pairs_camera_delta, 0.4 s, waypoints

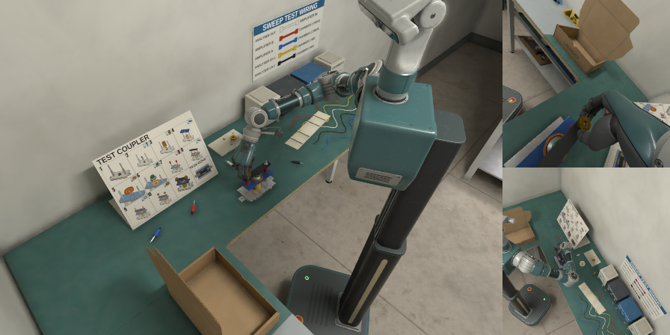R -15 24 1330, 1 69 73, -45 65 -61, 20, tips 14 29 124, 24 64 125, 6 65 125, -10 40 60, -21 40 55. Base. Camera 1113, 0 -69 -72

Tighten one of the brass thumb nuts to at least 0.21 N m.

position x=-1 y=+1 z=+0 rotation rx=-0.2 ry=+30.6 rz=+32.4 grip=-15 thumb thumb_x=+3 thumb_y=+20 thumb_z=-7 index index_x=-2 index_y=-9 index_z=-3 middle middle_x=+0 middle_y=-11 middle_z=-5 ring ring_x=+0 ring_y=+1 ring_z=-4 little little_x=+0 little_y=+1 little_z=-3 | base forward=+0 left=+0 turn_left=+0.0
